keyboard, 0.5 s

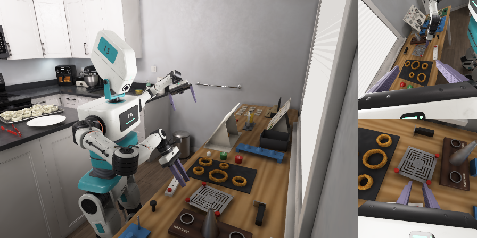R 26 624 905, 50 84 -21, -39 0 -92, 36. L 33 337 1304, 22 59 -78, -93 37 1, 128. Base. Camera 1566, 0 32 95, 100 0 0

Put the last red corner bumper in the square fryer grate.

R> a80 f6 w21
